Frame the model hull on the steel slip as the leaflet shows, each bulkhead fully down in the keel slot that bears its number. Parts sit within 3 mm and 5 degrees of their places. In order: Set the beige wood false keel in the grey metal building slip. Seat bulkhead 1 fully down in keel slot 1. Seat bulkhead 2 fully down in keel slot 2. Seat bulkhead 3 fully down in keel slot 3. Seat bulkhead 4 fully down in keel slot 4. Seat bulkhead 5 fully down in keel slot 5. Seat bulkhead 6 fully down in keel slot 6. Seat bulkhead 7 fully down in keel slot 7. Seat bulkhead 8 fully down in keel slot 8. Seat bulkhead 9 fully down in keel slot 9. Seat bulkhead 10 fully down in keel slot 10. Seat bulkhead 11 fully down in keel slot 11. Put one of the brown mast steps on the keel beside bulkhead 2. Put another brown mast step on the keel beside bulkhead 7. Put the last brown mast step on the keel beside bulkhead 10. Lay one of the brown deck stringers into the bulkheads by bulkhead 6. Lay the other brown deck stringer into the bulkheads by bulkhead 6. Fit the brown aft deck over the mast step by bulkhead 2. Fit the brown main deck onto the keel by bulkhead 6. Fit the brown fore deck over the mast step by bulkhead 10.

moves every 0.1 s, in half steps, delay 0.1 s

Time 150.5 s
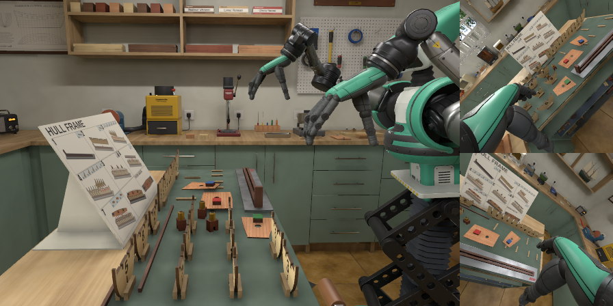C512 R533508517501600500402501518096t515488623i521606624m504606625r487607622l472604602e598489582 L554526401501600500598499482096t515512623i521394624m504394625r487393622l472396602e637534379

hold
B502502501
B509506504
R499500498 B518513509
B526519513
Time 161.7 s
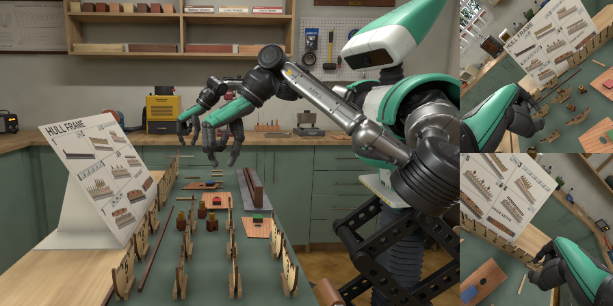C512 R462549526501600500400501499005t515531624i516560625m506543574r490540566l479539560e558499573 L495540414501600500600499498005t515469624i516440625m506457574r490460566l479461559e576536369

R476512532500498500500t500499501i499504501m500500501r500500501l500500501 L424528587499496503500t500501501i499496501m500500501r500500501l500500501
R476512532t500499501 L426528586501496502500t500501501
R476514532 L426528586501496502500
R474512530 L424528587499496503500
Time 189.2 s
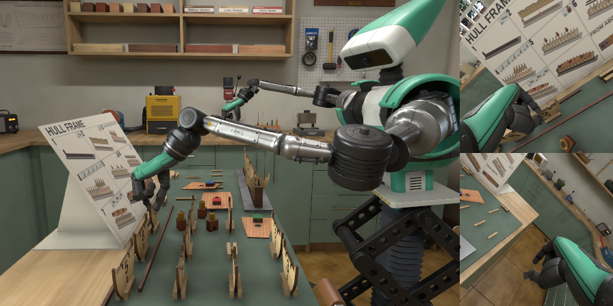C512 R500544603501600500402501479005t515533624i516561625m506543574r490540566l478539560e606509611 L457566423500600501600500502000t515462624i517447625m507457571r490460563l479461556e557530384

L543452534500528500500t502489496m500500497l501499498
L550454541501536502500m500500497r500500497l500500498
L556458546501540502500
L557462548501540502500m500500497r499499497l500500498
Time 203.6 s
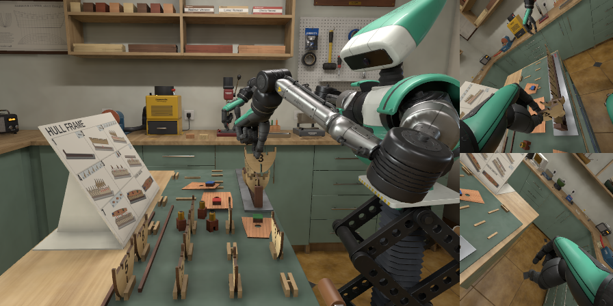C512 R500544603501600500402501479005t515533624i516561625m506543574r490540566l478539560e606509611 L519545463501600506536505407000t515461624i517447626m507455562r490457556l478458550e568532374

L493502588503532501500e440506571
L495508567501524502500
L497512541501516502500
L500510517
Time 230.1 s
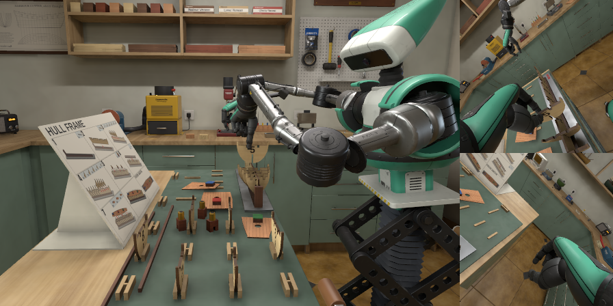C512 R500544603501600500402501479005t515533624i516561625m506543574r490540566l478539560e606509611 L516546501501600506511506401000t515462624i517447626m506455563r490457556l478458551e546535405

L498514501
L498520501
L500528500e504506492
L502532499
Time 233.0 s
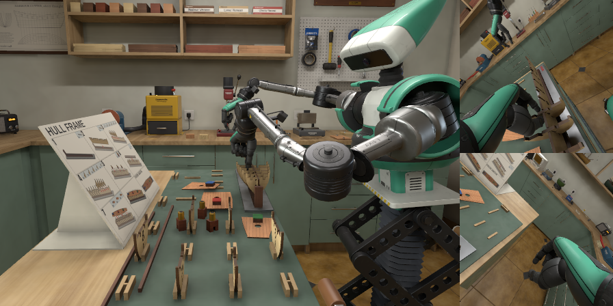C512 R500544603501600500402501479005t515533624i516561625m506543574r490540566l478539560e606509611 L516563501502600505511505401004t515467624i516440626m506456567r490458559l478459552e549542403

L502494499m500500506r500502505l501501506
L501486497r500501505
L502474489500496500500m500499504r500501503l501501503
L503466476500490500500r500500502l500500502
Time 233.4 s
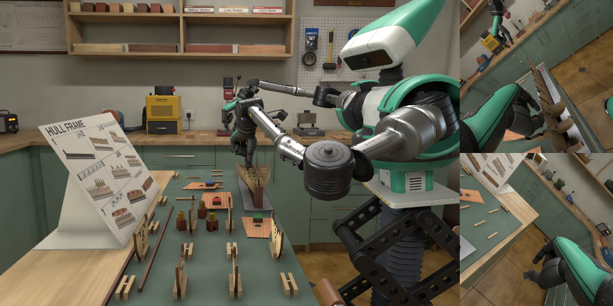C512 R500544603501600500402501479005t515533624i516561625m506543574r490540566l478539560e606509611 L516561501502600505511505401004t515467624i515439626m506456572r490460565l479461558e549542403

L504464453500482500500l500500501
L507474429499472498500m500500501
L508484414497466499500
L511490407497462499500
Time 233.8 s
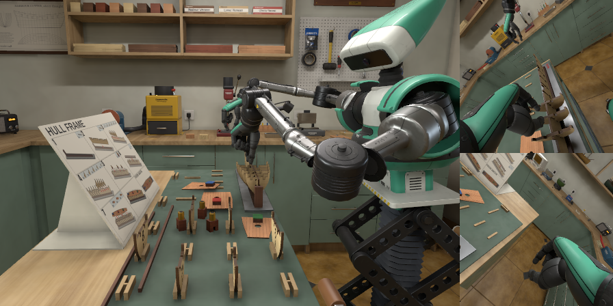C512 R500544603501600500402500479005t515533624i516561625m506543574r490540566l478539560e606509611 L517555491501600505526504403004t515467624i515439626m506456574r490460566l479461559e552539396

L510492405498460501500
L509492404499460498500
L507494405499462498500e567472424
L507496405499462498500
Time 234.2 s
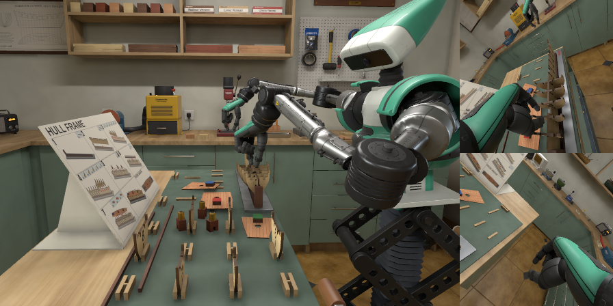C512 R500544603501600500402500479005t515533624i516561625m506543574r490540566l478539560e606509611 L519554472500600504551504414004t515467624i515439626m506456574r490460566l479461559e563537379

L509500404497460499500
L509504404497460499500
L509508404499460498500
L509510404499462498500
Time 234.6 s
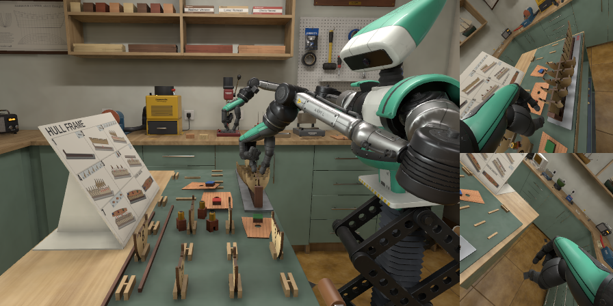C512 R500544603501600500402500479005t515533624i516561625m506543574r490540566l478539560e606509611 L520554453499600503572503431004t515467624i515439626m506456574r490460566l479461559e579530366

L509510404499462498500
L507510405497460499500
L507510405499460498500
L509510404499460498500
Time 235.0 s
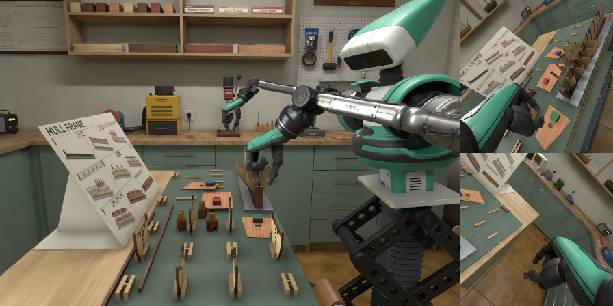C512 R500544603501600500402500479005t515533624i516561625m506543574r490540566l478539560e606509611 L522557434499600502588502453004t515467624i515439626m506456574r490460566l479461559e598518358

L508510402499460498500
L508510402499462498500
L506510403499462498500e563458507
L507510405499460498500
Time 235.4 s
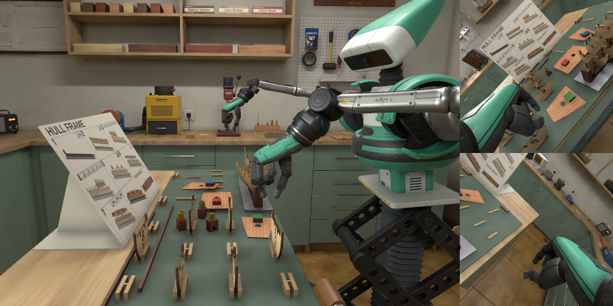C512 R500544603501600500402500479005t515533624i516561625m506543574r490540566l478539560e606509611 L523559415500600501598500478004t515467624i515439626m506456574r490460566l479461559e614505357

L507514415499464498500
L506518428499470498500
L503518449497480499500
L502516472497490499500
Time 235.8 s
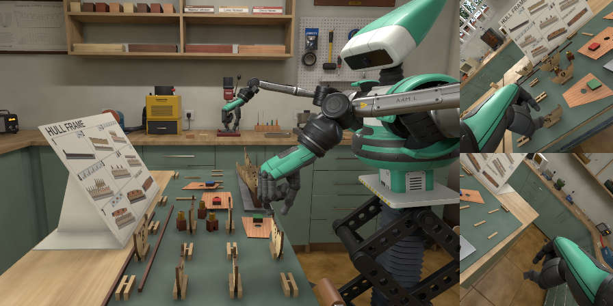C512 R500544603501600500402500479005t515533624i516561625m506543574r490540566l478539560e606509611 L525562398500600501600500503004t515467624i515439626m506456574r490460566l479461559e624498360

L502512489
L501506497500498500500
hold
hold
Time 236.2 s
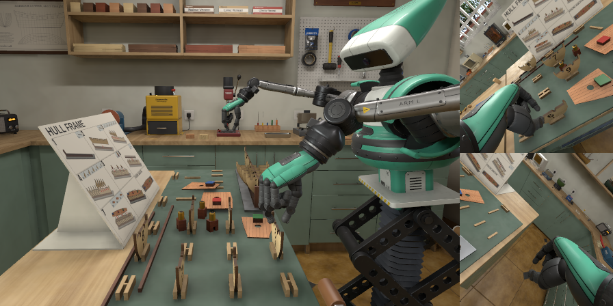C512 R500544603501600500402501479005t515533624i516561625m506543574r490540566l478539560e606509611 L525564396501600501600499505004t515467624i515439626m506456574r490460566l479461559e624498360

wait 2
L500502500
L503506501
L503514501
L503520501
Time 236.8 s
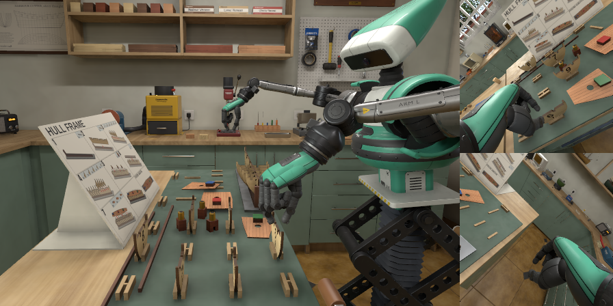C512 R500544603501600500402501479005t515533624i516561625m506543574r490540566l478539560e606509611 L525565396501600501600499505004t515467624i515439626m506456574r490460566l479461559e624498360

L500524500
L500522500
L500518500
L500512500
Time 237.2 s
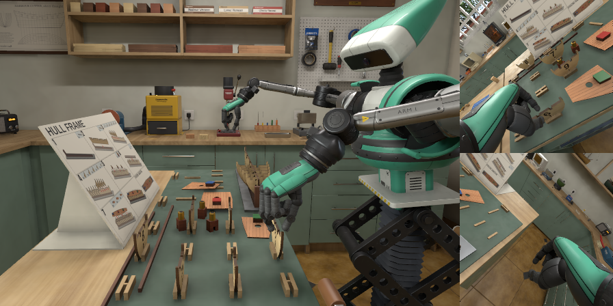C512 R500544603501600500402501479005t515533624i516561625m506543574r490540566l478539560e606509611 L525569396501600501600499505004t515467624i515439626m506456574r490460566l479461559e623498359

L500506500
hold
hold
hold
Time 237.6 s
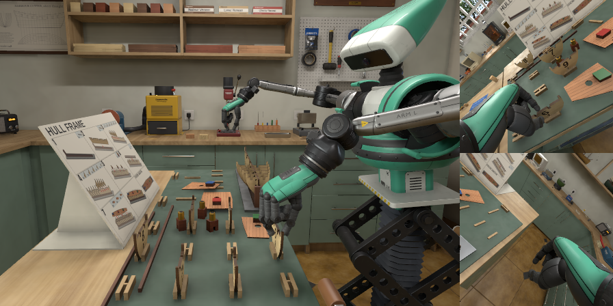C512 R500544603501600500402501479005t515533624i516561625m506543574r490540566l478539560e606509611 L525571396501600501600499505004t515467624i515439626m506456574r490460566l479461559e623499359

Lt500496501i501506500
hold
Lt500495500i501507499
Lt500494499i501506499
L500496500t500497500i500503500
